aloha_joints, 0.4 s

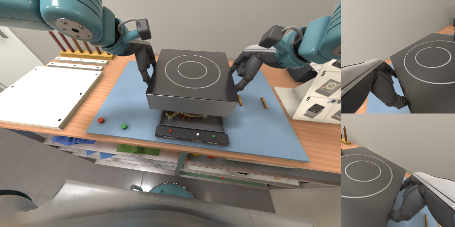R joints 120 54 -90 130 75 -75 88, 471 -138 163, 1 28 -96, 100 -4 0, 38, tips 8 12 123, 12 88 125, 7 44 73. L joints 138 45 -109 129 78 -64 96, 471 106 164, 0 -28 -96, -100 -3 0, 39, tips 9 -11 124, 12 -86 125, 6 -44 73. Torso joints 238. Base. Camera 168 9 391, 57 8 -82, 13 -99 0
[2.400, 0.788, -1.900, 2.243, 1.355, -1.110, 1.676, 0.41, 0.009, -0.011, 0.124, 0.012, -0.086, 0.125, 0.006, -0.044, 0.073, 2.097, 0.940, -1.562, 2.274, 1.300, -1.302, 1.544, 0.40, 0.008, 0.012, 0.123, 0.012, 0.088, 0.125, 0.007, 0.044, 0.073, 0.238, 0.000, 0.000, 0.000]

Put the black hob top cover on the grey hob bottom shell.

[2.310, 0.703, -1.924, 2.328, 1.172, -1.090, 1.879, 0.41, 0.016, -0.009, 0.125, 0.015, -0.083, 0.125, 0.006, -0.043, 0.073, 2.002, 1.049, -1.600, 2.392, 1.182, -1.227, 1.548, 0.39, 0.015, 0.011, 0.124, 0.015, 0.084, 0.125, 0.007, 0.044, 0.073, 0.239, 0.000, 0.000, 0.000]
